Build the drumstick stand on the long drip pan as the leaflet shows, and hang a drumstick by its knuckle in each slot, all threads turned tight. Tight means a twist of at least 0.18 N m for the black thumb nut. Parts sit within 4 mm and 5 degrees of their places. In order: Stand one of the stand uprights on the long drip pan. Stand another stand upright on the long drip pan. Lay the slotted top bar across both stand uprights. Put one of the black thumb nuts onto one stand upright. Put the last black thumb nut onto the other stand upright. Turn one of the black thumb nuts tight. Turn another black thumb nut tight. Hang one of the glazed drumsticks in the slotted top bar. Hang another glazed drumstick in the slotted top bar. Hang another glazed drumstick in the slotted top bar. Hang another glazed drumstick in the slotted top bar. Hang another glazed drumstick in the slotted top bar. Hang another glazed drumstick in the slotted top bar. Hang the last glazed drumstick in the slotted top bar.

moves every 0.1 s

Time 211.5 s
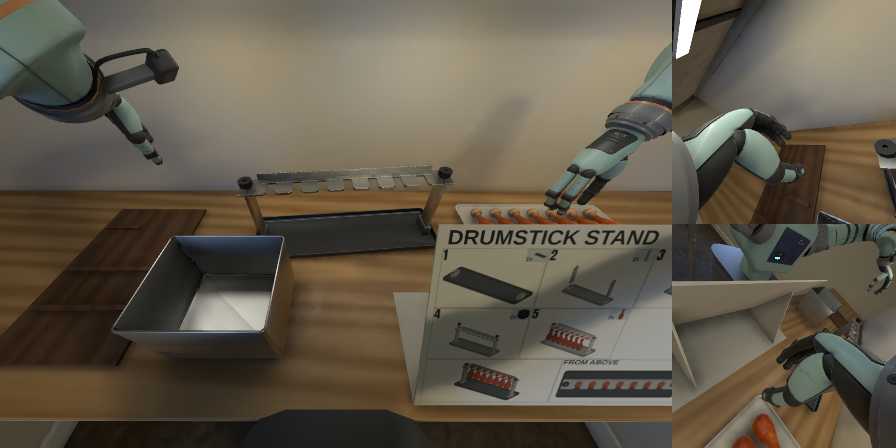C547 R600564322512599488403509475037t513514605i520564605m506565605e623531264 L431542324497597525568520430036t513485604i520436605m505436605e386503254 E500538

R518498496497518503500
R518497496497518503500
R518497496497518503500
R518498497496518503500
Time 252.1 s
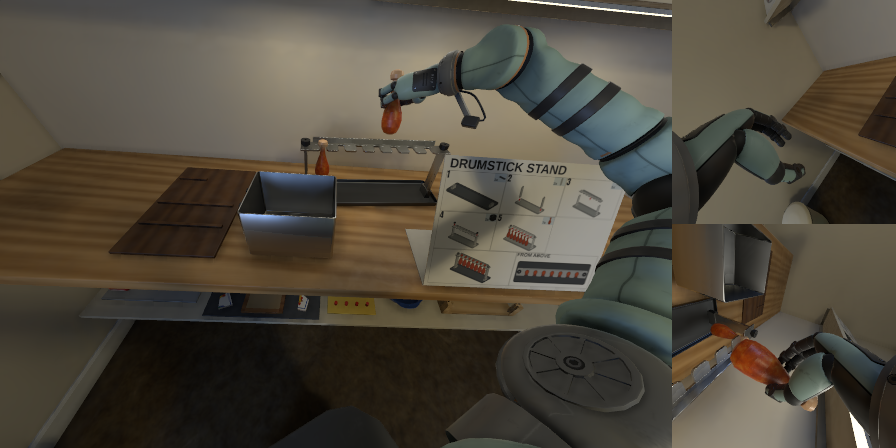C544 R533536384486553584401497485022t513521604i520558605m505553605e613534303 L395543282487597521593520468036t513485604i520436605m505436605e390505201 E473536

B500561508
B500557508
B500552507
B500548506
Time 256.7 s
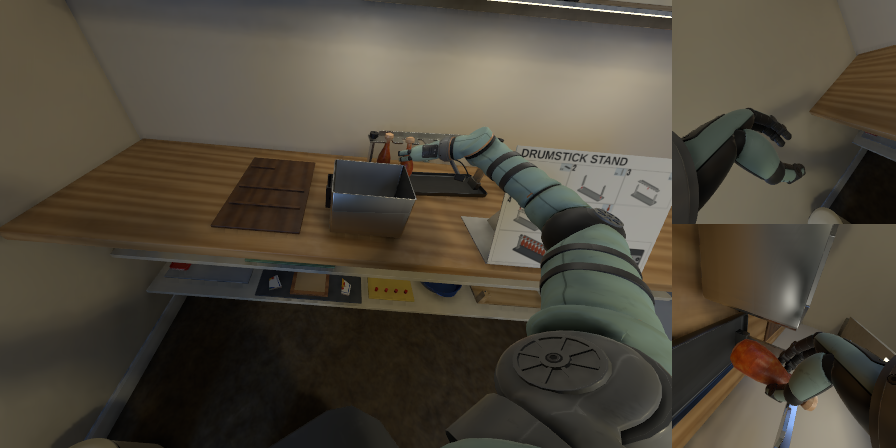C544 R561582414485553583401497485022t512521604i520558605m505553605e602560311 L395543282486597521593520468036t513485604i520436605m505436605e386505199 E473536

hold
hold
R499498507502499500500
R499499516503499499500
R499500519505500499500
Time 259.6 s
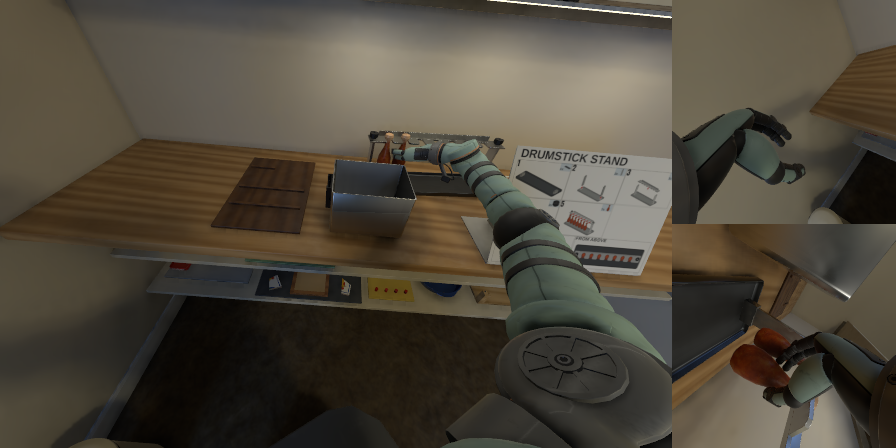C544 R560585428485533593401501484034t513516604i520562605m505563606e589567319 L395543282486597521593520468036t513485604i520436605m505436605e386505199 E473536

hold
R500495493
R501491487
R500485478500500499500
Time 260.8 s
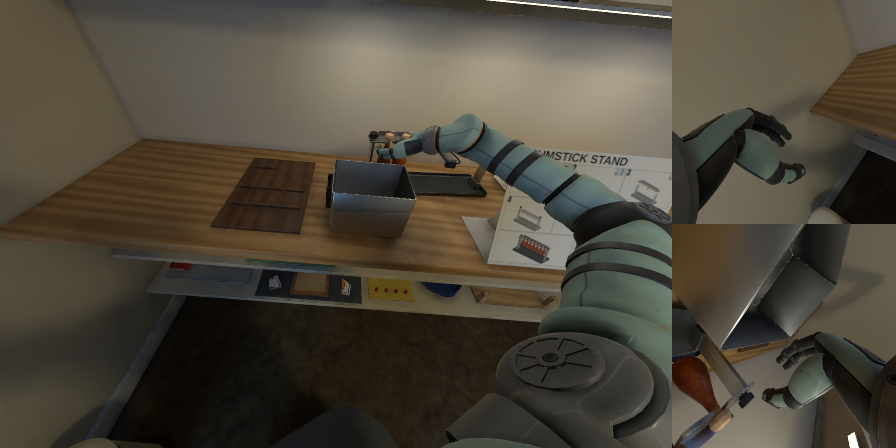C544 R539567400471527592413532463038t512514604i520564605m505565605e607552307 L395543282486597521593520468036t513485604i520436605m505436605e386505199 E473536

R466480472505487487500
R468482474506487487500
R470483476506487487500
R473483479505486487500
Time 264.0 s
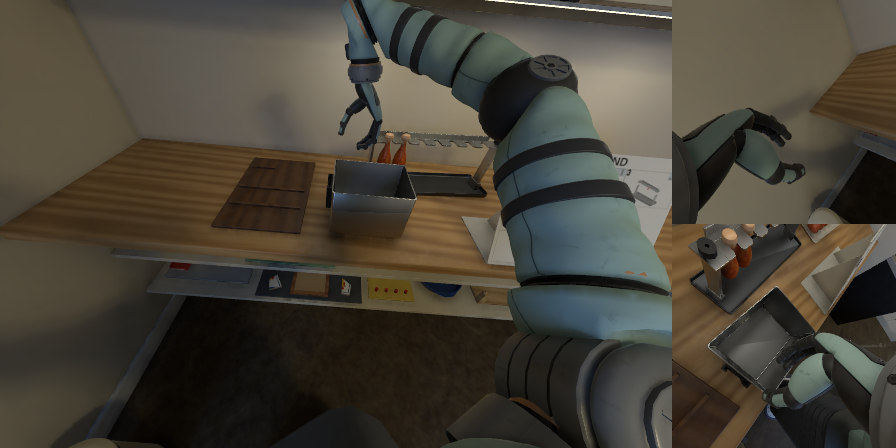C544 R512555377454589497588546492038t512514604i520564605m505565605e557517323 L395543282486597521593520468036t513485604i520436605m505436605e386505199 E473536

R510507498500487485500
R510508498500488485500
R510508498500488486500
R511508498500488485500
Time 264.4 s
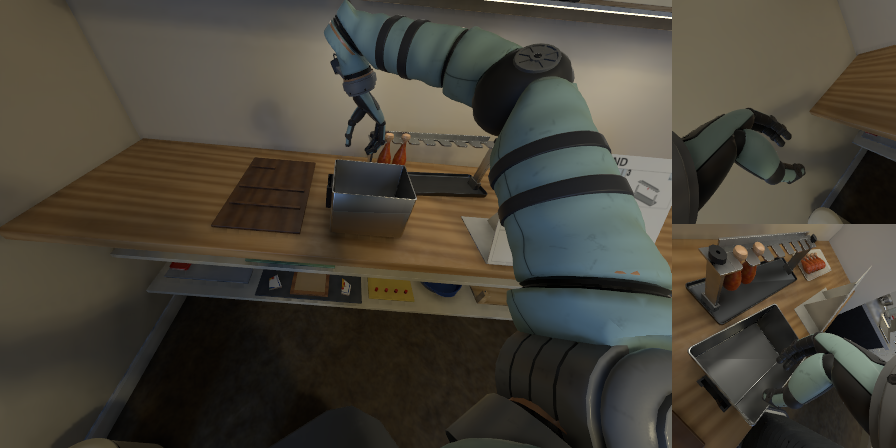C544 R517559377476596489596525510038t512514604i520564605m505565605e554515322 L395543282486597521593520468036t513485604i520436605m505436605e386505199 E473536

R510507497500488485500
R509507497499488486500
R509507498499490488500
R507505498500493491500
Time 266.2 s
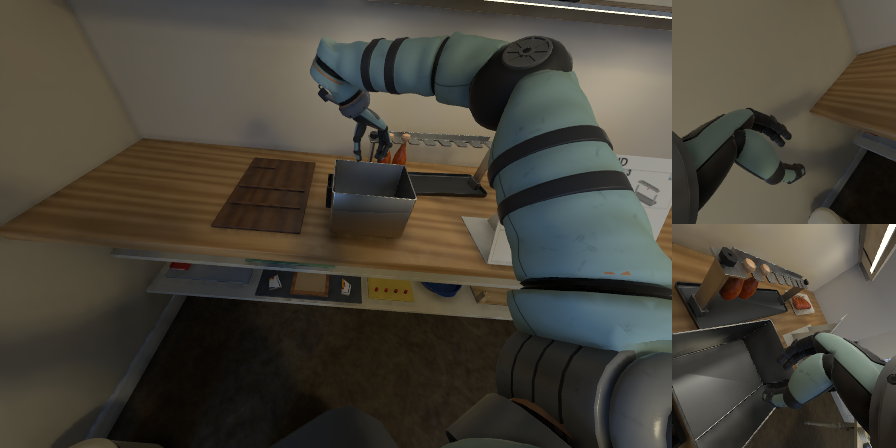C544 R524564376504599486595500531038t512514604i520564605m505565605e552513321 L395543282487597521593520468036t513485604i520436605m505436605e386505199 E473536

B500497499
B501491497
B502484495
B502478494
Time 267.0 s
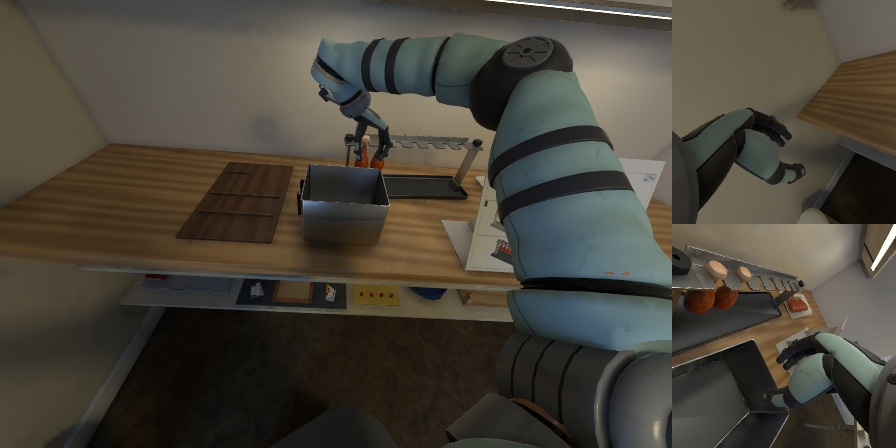C544 R524564376504599486595500531038t512514604i520564605m505565605e553514322 L395543282487597521593520468036t513485604i520436605m505436605e387505200 E473536

B505449485
B505445484
B505441482
B506437481
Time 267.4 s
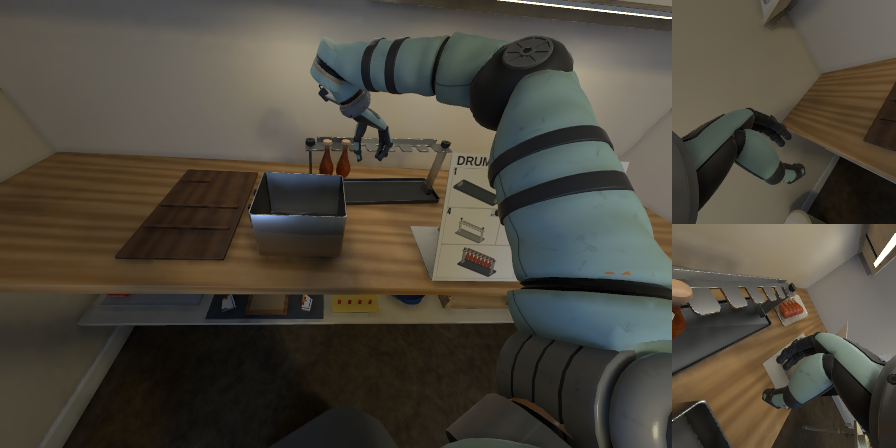C544 R524564376504599486595500531038t512514604i520564605m505565605e553513322 L395543282487597521593520468036t513485604i520436605m505436605e387505200 E473536

B506435480
B506432480
B507430479
B507429479
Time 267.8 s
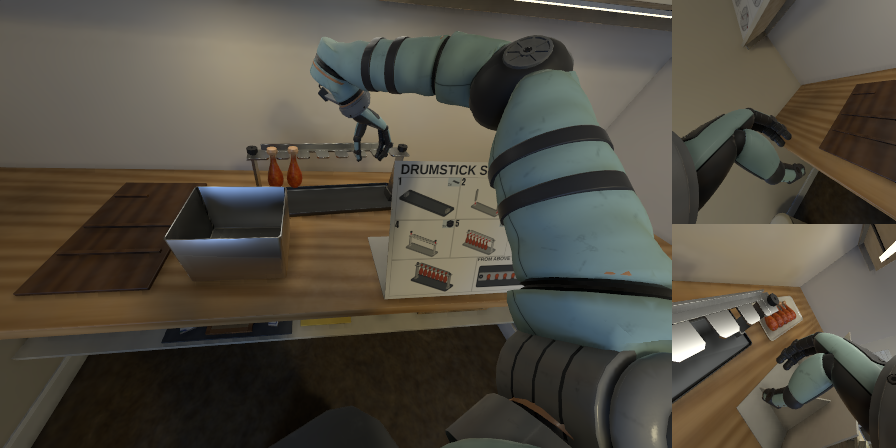C544 R524564376504599486595500531038t512514604i520564605m505565605e552513322 L395543282487597521593520468036t513485604i520436605m505436605e387505199 E473536

B506429479
B506428478
B506429479
B506431480
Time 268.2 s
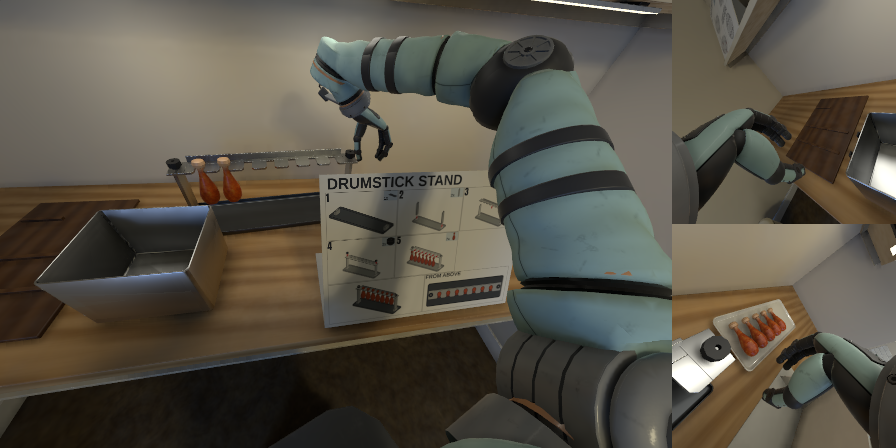C544 R524564376504599486595500531038t512514604i520564605m505565605e556513323 L395543282487597521593520468036t513485604i520436605m505436605e390505202 E473536

B506432480
B506435480
B506438481
B506442483
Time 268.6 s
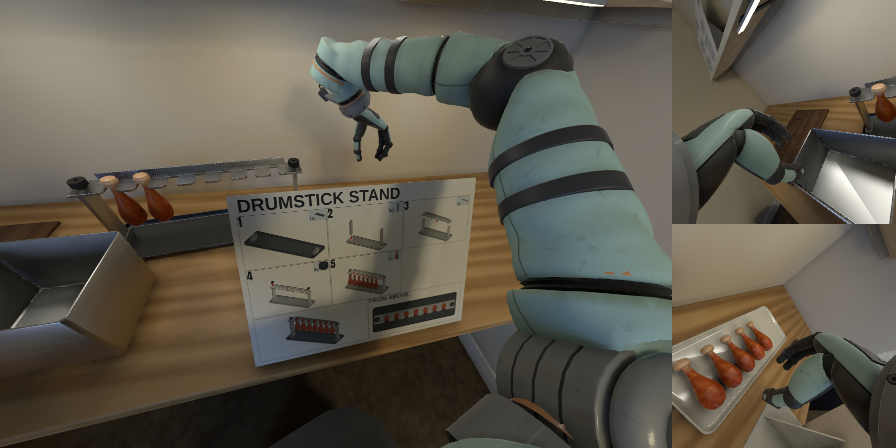C544 R524564376504599486595500531038t512514604i520564605m505565605e555513323 L395543282486597521593520468036t513485604i520436605m505436605e389505202 E473536

B505446484
B504450485
B504456487
B504461488
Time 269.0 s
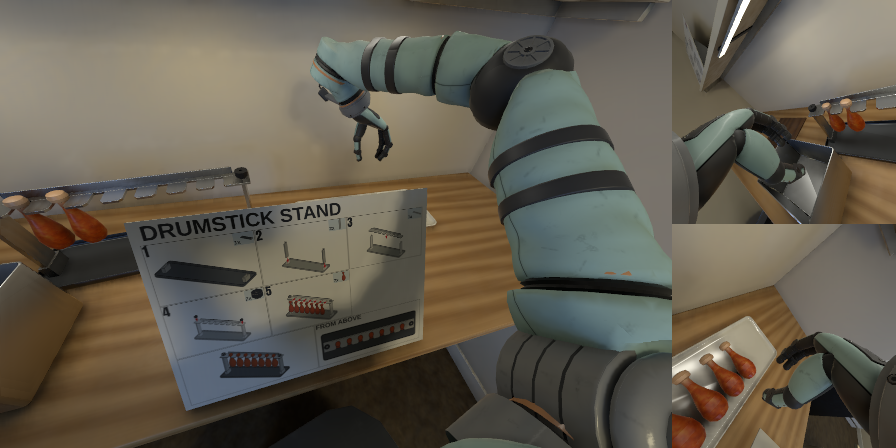C544 R524564376504599486595501531038t512514604i520564605m505565605e551513321 L395542282486597521593520468036t513485604i520436605m505436605e386505199 E473536

B504467490
B503473492
B502479494
B501485496
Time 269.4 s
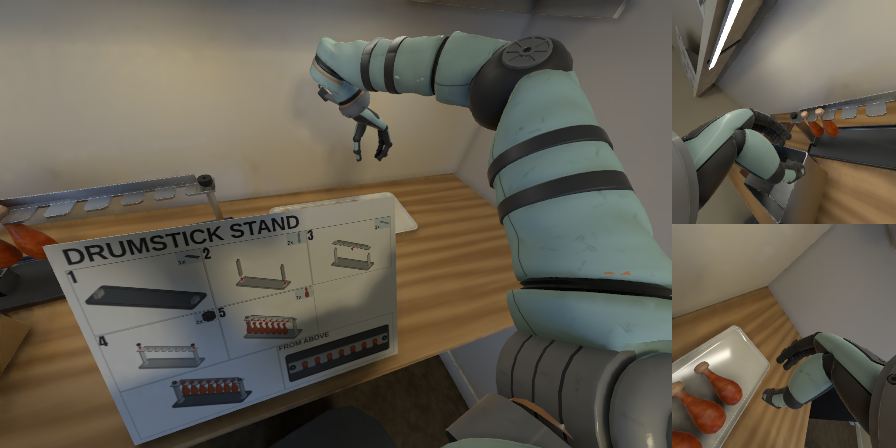C544 R523564376504599486595500531038t512514604i520564605m505565605e551513321 L395543282486597521593520468036t513485604i520436605m505436605e386505198 E473536

B501492498
hold
hold
hold
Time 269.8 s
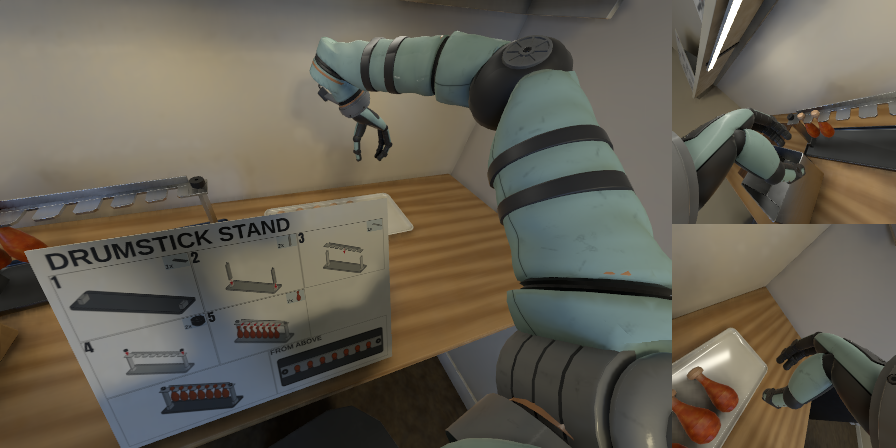C544 R523564376504599486595500531038t512514604i520564605m505565605e552513321 L395543282486597521593520468036t513485604i520436605m505436605e386505199 E473536

hold
hold
hold
hold
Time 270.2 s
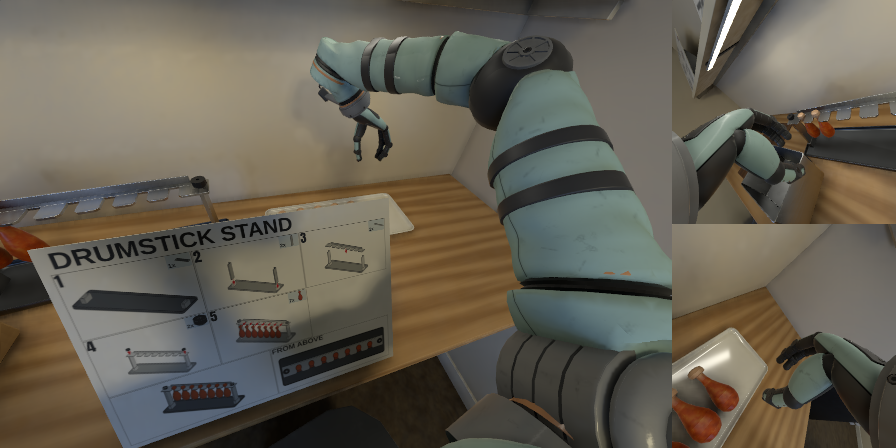C544 R524564376504599486595500531038t512514604i520564605m505565605e552513321 L395543282487597521593520468036t513485604i520436605m505436605e386505199 E473536

hold
hold
hold
hold
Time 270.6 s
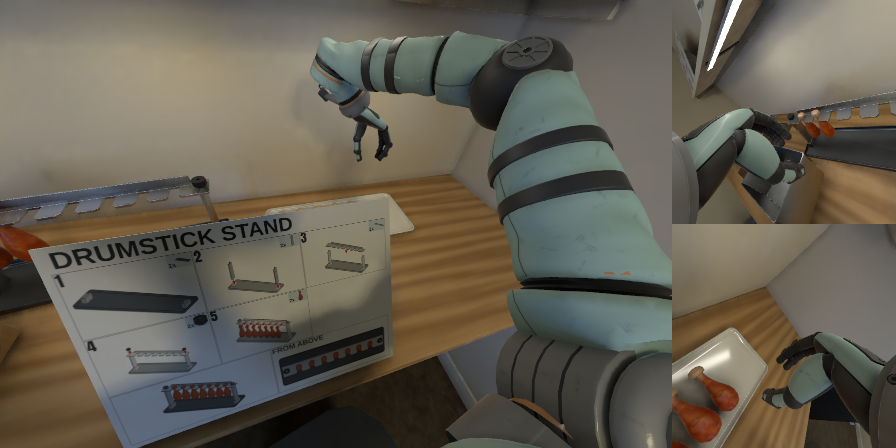C544 R524564376504599486595500531038t512514604i520564605m505565605e552513322 L395543282487597521593520468036t513485604i520436605m505436605e386505199 E473536

hold
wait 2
R500506499
R500517499
R500531500
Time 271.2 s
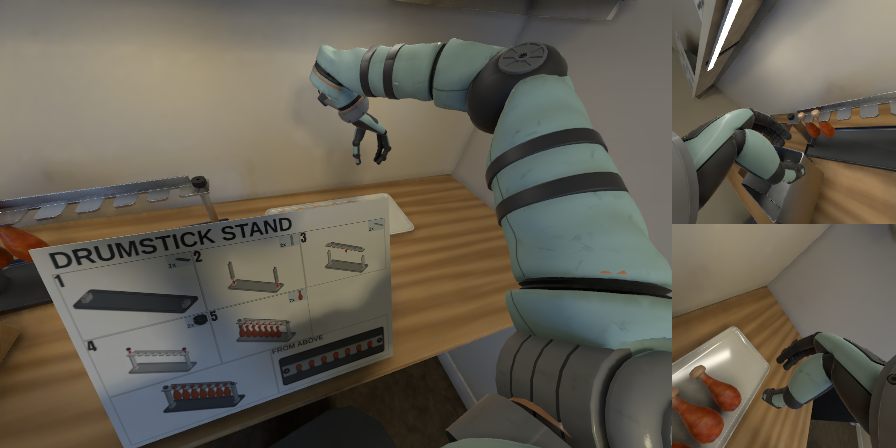C544 R523568376504599486595500531038t512514604i520564605m505565605e552515323 L395543282487597521593520468036t513485604i520436605m505436605e386505199 E473536

R499543502
R499547502
R499545501
R499533499
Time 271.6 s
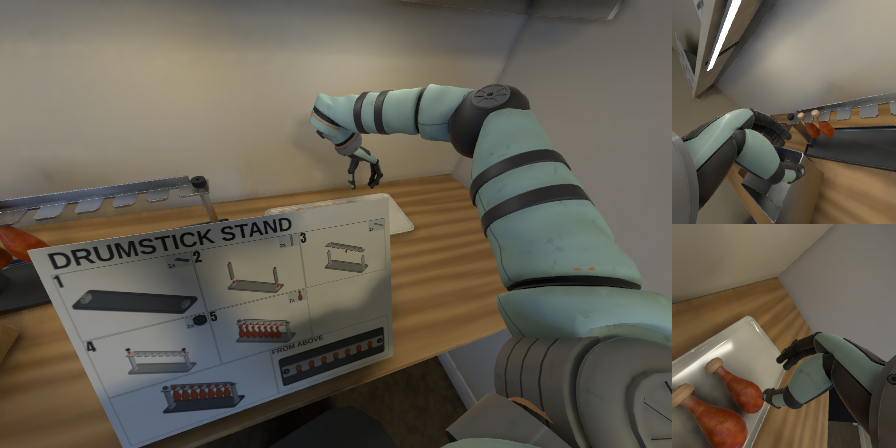C544 R523586377505599486595500531038t513514604i520564605m505565605e552527327 L395543282487597521593520468036t513485604i520436605m505436605e386505199 E473536

R500520499
R500509499
hold
hold
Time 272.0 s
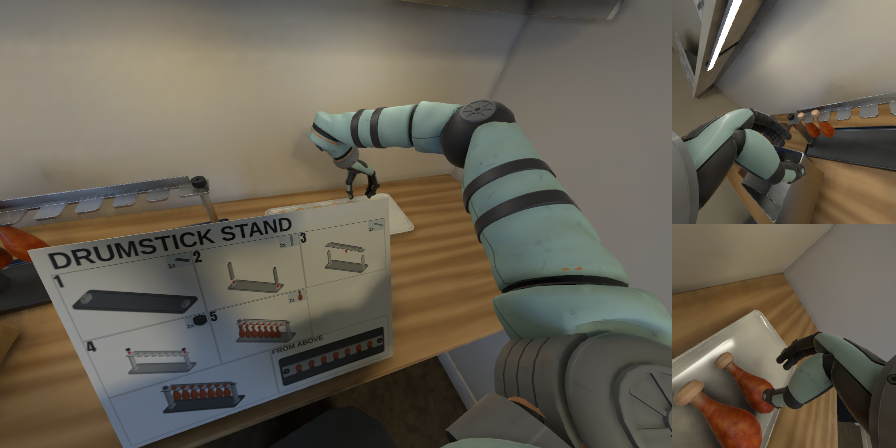C544 R522594377504599486595500531038t513514604i520564605m505565605e552530328 L395543282486597521593520468036t513485604i520436605m505436605e386505199 E473536

hold
R501509499
R500519499
R500524500500499500500
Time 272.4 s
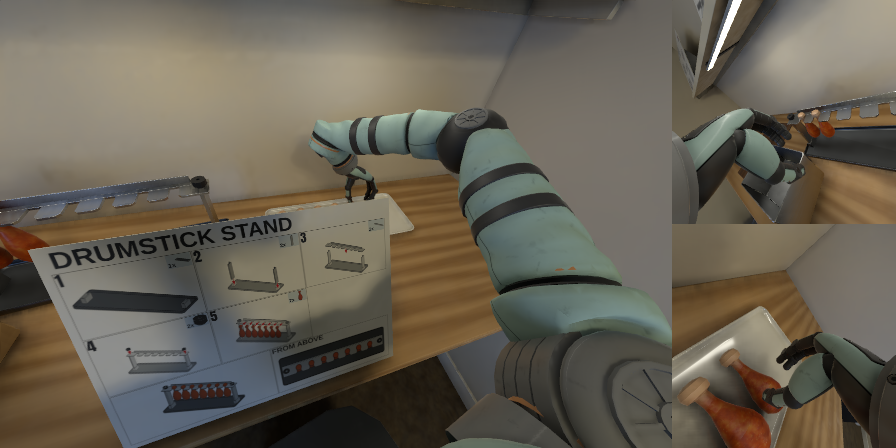C544 R522599378504599486595500531038t513514604i520564605m505565605e552533329 L395543282487597521593520468036t513485604i520436605m505436605e386505199 E473536

R500526500
R500523499
R500518499t500503500i500497500m500497500e499517502
R501512499t500505500i500495500m500495500
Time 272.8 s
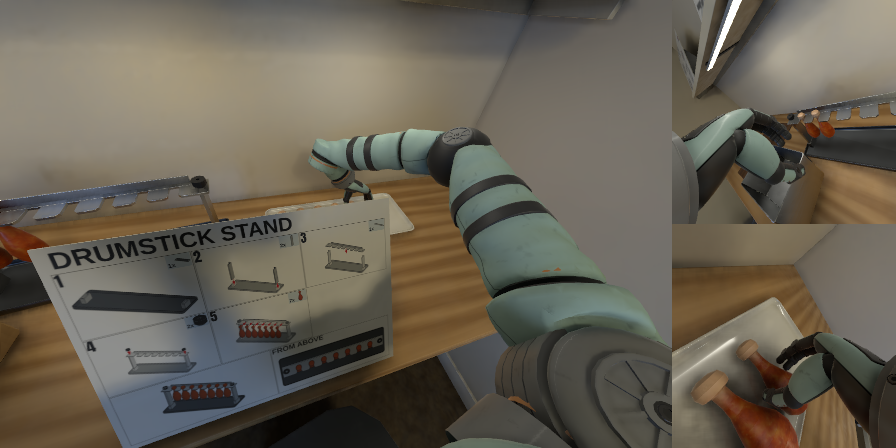C544 R522610378505599486595500531036t513515604i520563605m505564605e551540330 L395543282487597521593520468036t513485604i520436605m505436605e386505199 E473536

R501508499i500495500m500495500
R501504498t500504500i500495500m500499500
Rt500504500i500495500m500501500
R500498499i500495500
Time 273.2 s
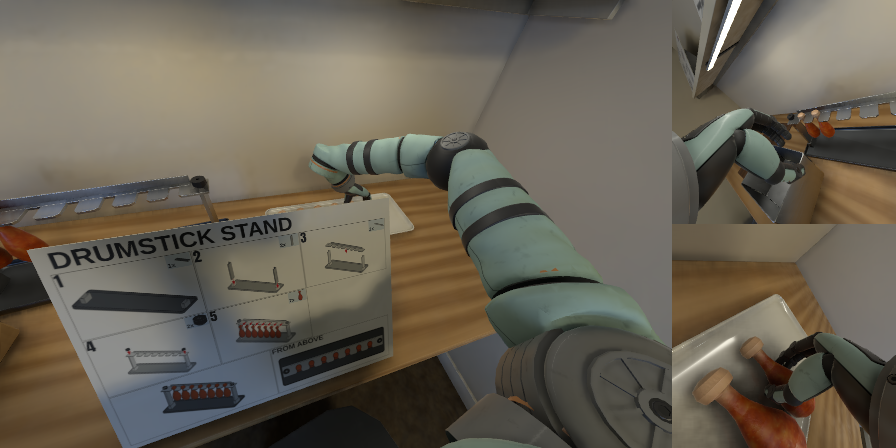C544 R522612378505599486595500531027t513519604i520557605m505562606e551542330 L395543282487597521593520468036t513485604i520436605m505436605e386505199 E473536

Rt500499500i500495500
Rt500501500i500499500m500499500
Rt501506499i499497499m500496499
Rt501510498m500495499
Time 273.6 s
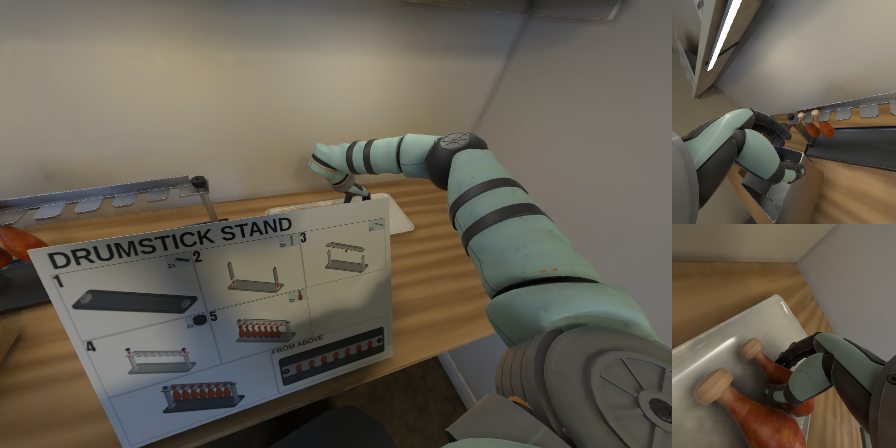C544 R522612378505599486595500531025t513520604i520555605m505561605e551542330 L395543282487597521593520468036t513485604i520436605m505436605e386505199 E473536

Ri499497499
Rt501509498i499496499m500496499
Rt501510497i499494498m500495498
Rt501511497m500494498
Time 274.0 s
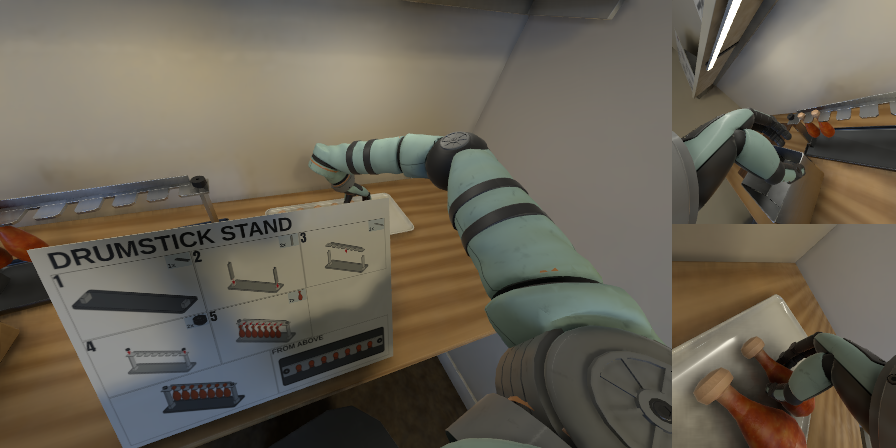C544 R522612378505599486595500531023t513522604i520555605m505560605e551542330 L395543282486597521593520468036t513485604i520436605m505436605e386505199 E473536

Rt501512497i499493498m500493498
R501498499t501513497
R501494499
R501487499i499493498
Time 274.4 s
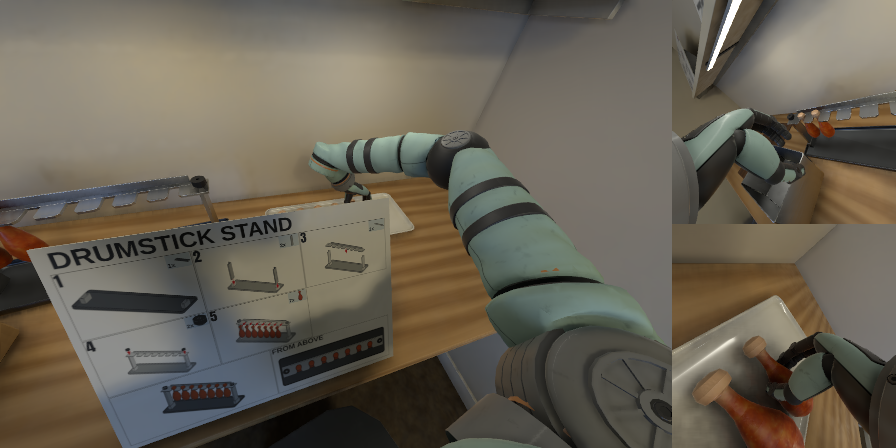C544 R522610378505599486595500531022t513522604i520554605m506559605e551541330 L395543282487597521593520468036t513485604i520436605m505436605e386505199 E473536

R500478499t501514496m499493498
R500471499501499501500i499492498m499492498
R498469499503497504500t501516496i499491498
R495469500504495507500t501517495m500491497
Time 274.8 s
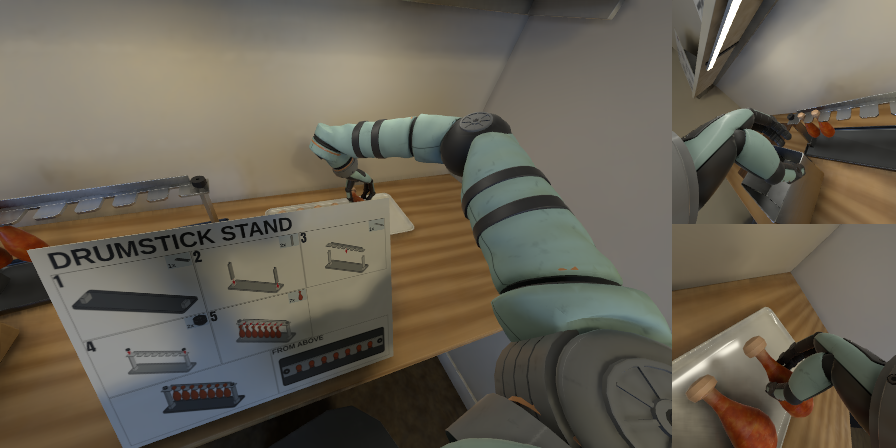C544 R521599378501599490594503535021t513522604i520554605m505559605e554534329 L395543282487597521593520468036t513485604i520436605m505436605e387505199 E473536

R492470502507493510500t501518495
R490473503509492512500i499491497
R490474502509491513500
R489474502509491513500
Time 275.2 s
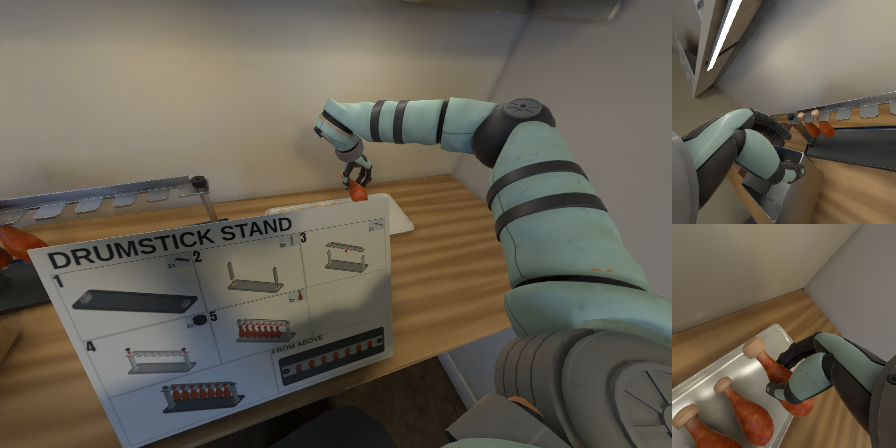C544 R516587380483599501587514547021t513523604i520554605m506559605e563529327 L395543282487597521593520468036t513485604i520436605m505436605e386505199 E473536

R489474503509491513500
R489474503509490514500
R489474503510490514500
R490474503510491514500
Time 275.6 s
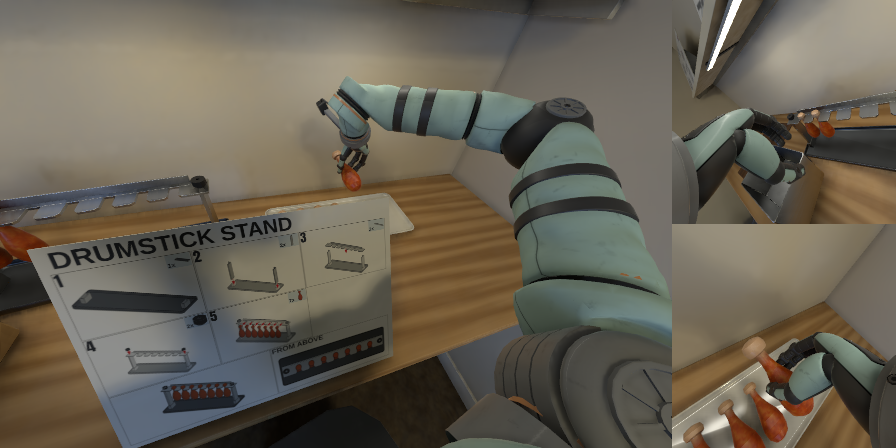C544 R510576382462592511575523562021t513523604i520553605m506559605e572527324 L395543282487597521593520468036t513485604i520436605m505436605e386505199 E473536

R490475503509491514500
R489475503509490513500
R489475503510490513500
R489475503510490514500
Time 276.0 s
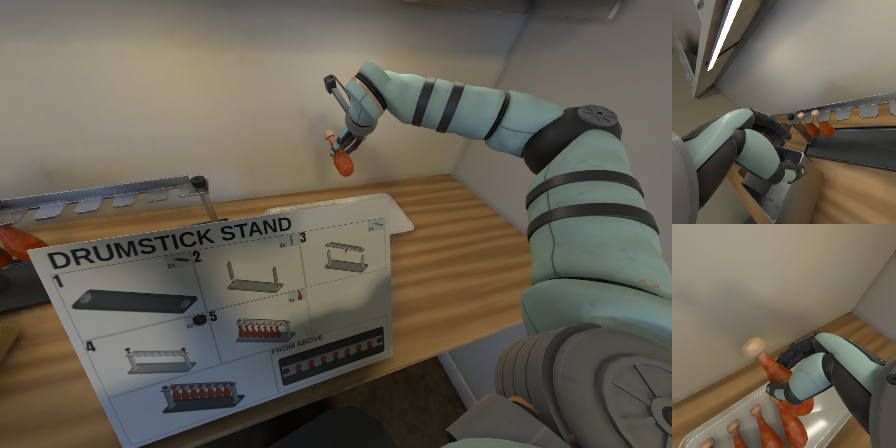C544 R505567384445582516561526574021t512523604i520553605m506559605e579528322 L395543282487597521593520468036t513485604i520436605m505436605e386505199 E473536

R490475503509491514500
R489475503510491514500
R489475504510490514500
R489475504510490514500
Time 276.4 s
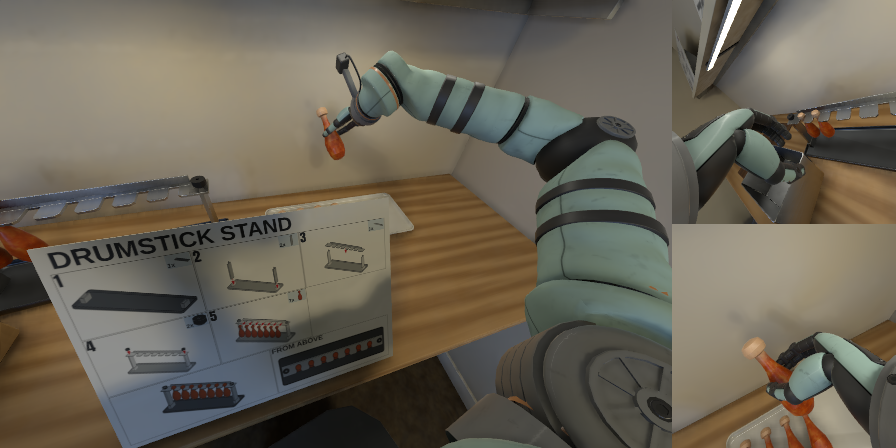C544 R498554386425564517542526587021t512523604i520553605m506559605e585530320 L395543282487597521593520468036t513485604i520436605m505436605e386505199 E473536

R489476504510491514500
R488476504509490514500
R489476504509490514500
R489476504510491514500
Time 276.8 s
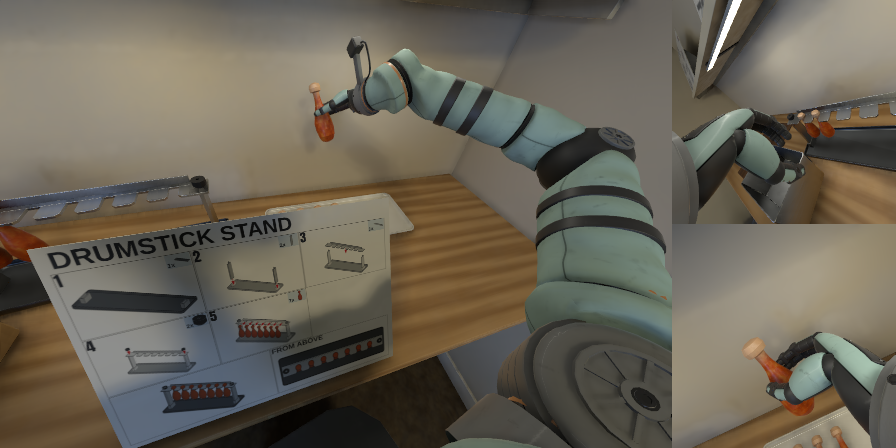C544 R493544388411544513523519595021t512523604i520553605m506559605e587533320 L395543282487597521593520468036t513485604i520436605m505436605e386505199 E473536

R488476504510491514500
R488476504510491513500
R490479504509492512500
R492483503507493510500
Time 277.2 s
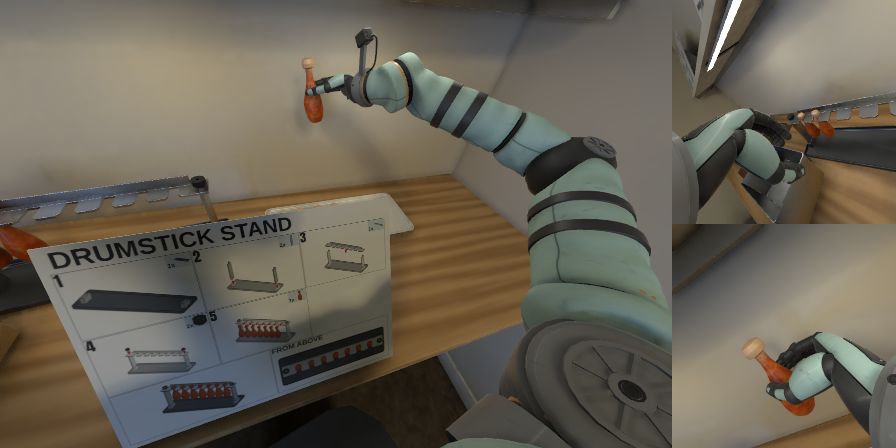C544 R487534390404526505508509599021t512523604i520553605m506559605e586537321 L395543282486597521593520468036t513485604i520436605m505436605e386505199 E473536

R495488501504496507500
R498494500502498503500
R499496499
hold
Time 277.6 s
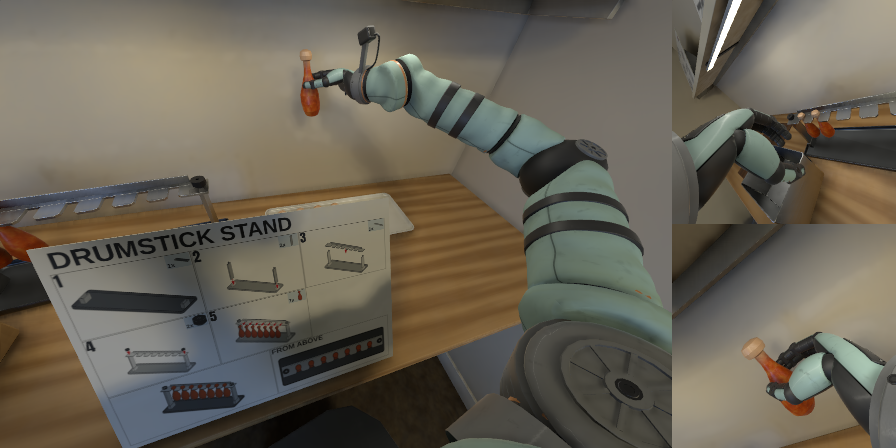C544 R486532391402522503504507600021t512523604i520553605m506559605e585538322 L395542282486597521593520468036t513485604i520436605m505436605e386505199 E473536

hold
hold
B500501499
B499505498
B498510496
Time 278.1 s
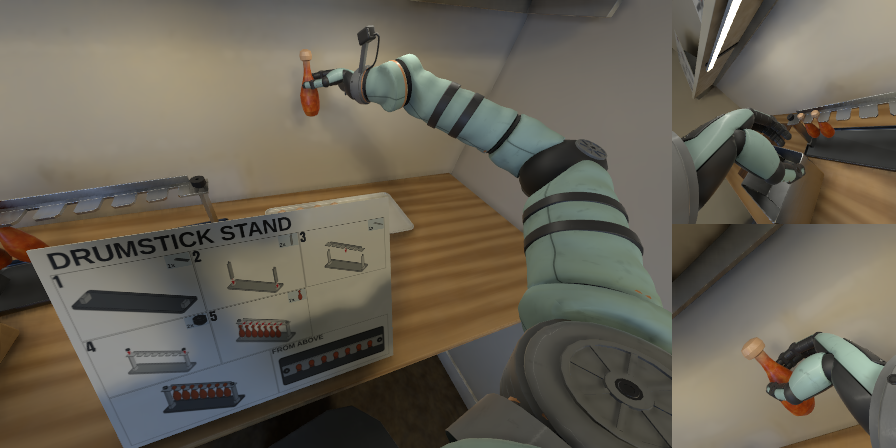C544 R486532391402521503505507600021t512523604i520553605m506559605e584538322 L395542282486597521593520468036t513485604i520436605m505436605e386505199 E473536

B497516494
B495522492
B494527490
B493532488
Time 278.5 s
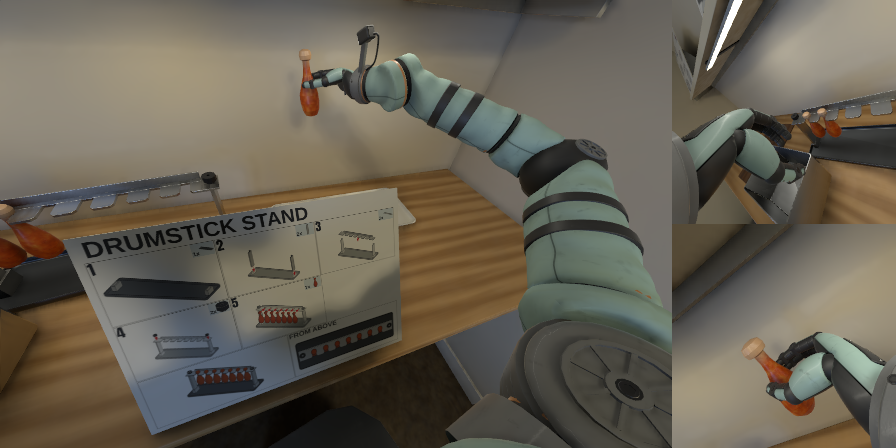C544 R486532390402522503504507600021t512523604i520553605m506559605e585538323 L395542282486597521593520468036t513485604i520436605m505436605e387505199 E473536

B493537487
B492542485
Rt503518494i499492498m499491497 B491546483
B490550481
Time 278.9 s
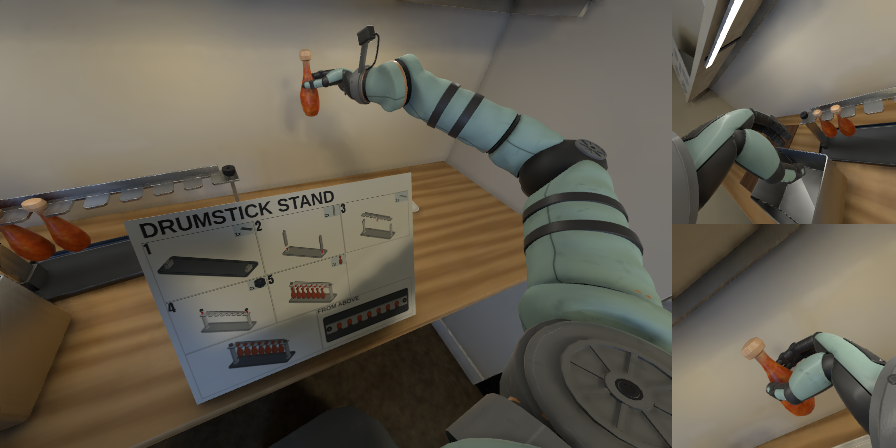C544 R486532390402522503505507600021t513523604i520554605m505559605e586538324 L395542282486597521593520468036t513485604i520436605m505436605e388505200 E473536

B489554480
B488558478
B488561477
B488564476
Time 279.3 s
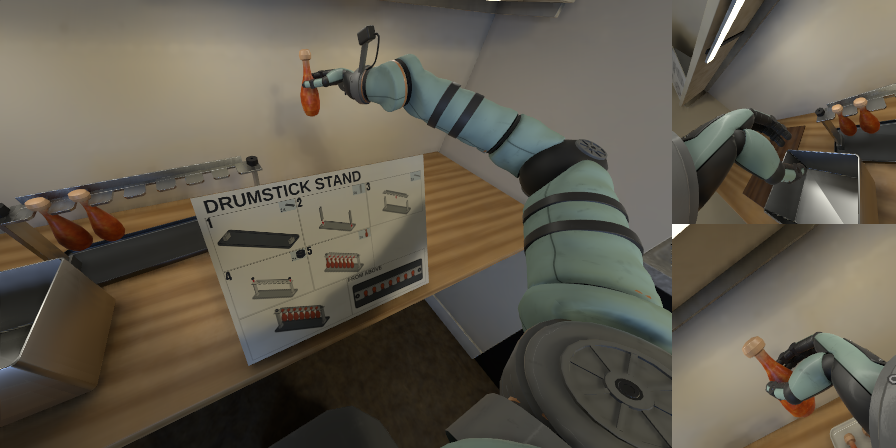C544 R486532391402521503505507600021t513523604i520554605m505559605e586538325 L395542282486597521593520468036t513485604i520436605m505436605e389505200 E473536

B488566476
B487568475
B486570474
B486571474
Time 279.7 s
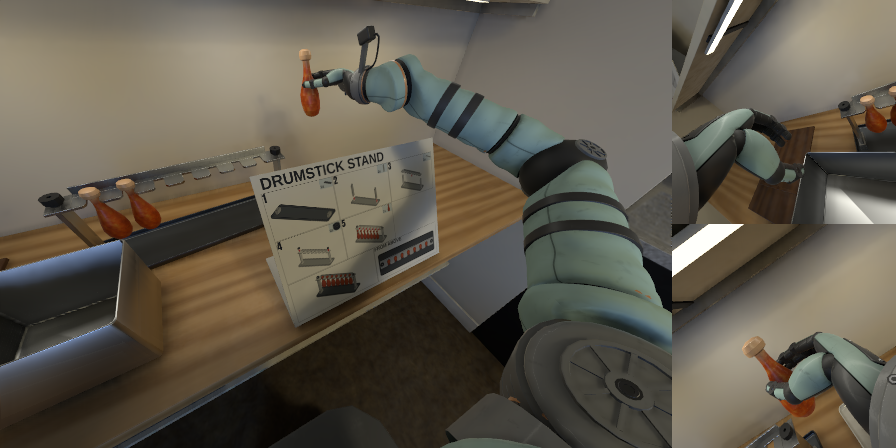C544 R486532391402522503505507600021t513523604i520554605m505559605e585538322 L395543282486597521593520468036t513485604i520436605m505436605e386505199 E473536

R500497497 B487571474
B487572473
B486572473
B486571474
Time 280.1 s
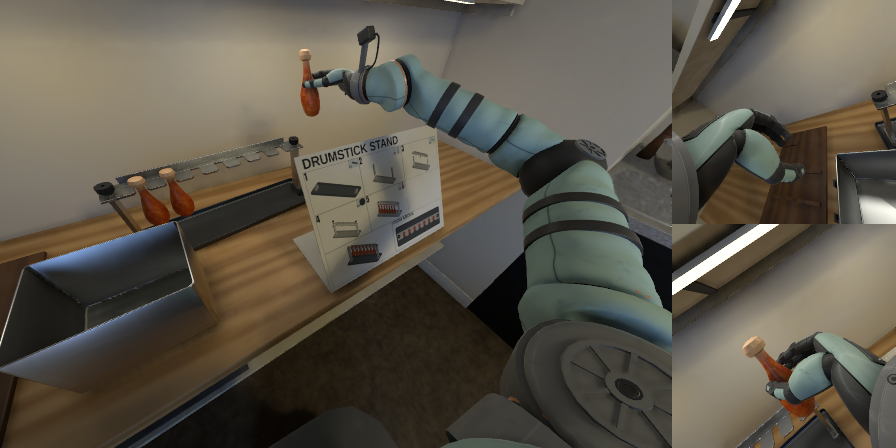C544 R486532391402522503505507600021t513523604i520554605m505559605e587538325 L395543282487597521593520468036t513485604i520436605m505436605e390505201 E473536

Rt501517495i499491497 B487569474
B487568475
B487566476
B488563476
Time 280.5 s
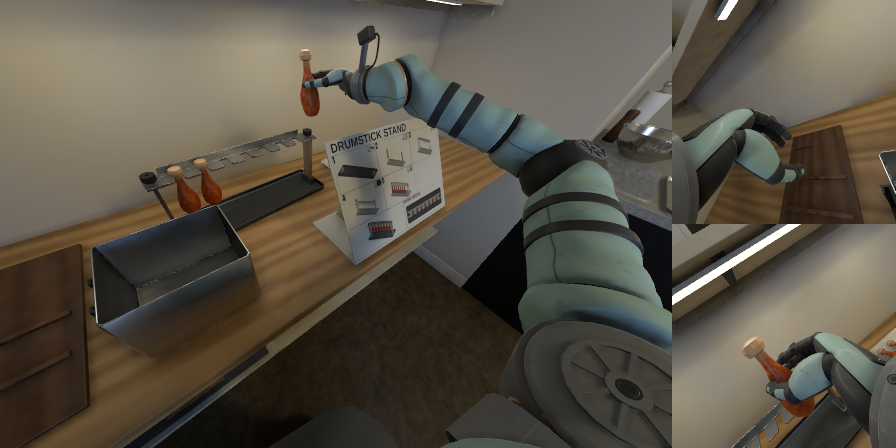C544 R486532391402522503505507600021t513523604i520554605m505559605e587539325 L395543282487597521593520468036t513485604i520436605m505436605e389505201 E473536

B489561477
B489558479
B489554480
B490550481
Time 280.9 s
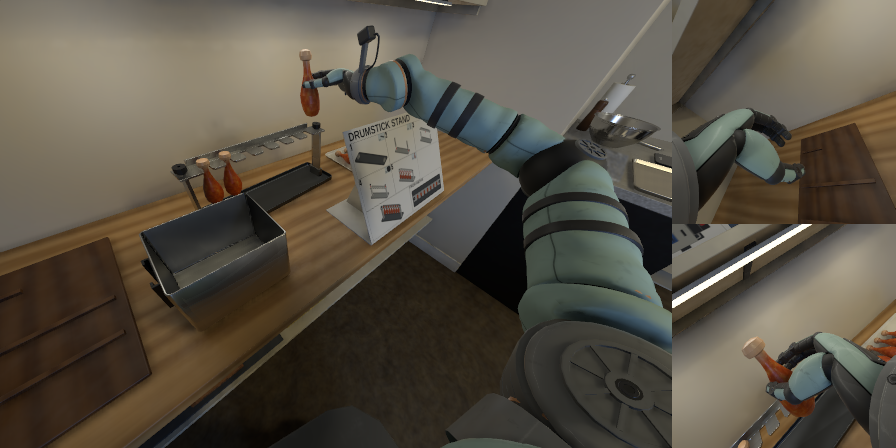C544 R486532391402522503505507600021t513523604i520554605m505559605e587539325 L395543282487597521593520468036t513485604i520436605m505436605e389505201 E473536

B491546483
B492542485
B493537486
B494532488
